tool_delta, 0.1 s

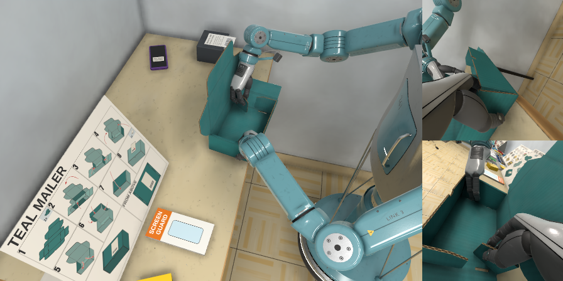R 114 800 801, 15 99 -6, -69 6 -72, 0, tips 15 40 124, 21 52 125, 2 51 125. L 91 826 594, -39 91 16, -36 0 -93, 23, tips 17 -34 124, 21 -73 125, 4 -71 124. Base. Camera 1630, 0 79 62, 100 0 0

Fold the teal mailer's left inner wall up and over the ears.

R498498506501501500500t503537479i498474486m503490495 L499500501500500500477t503466483i500527492m500514496 B500500500
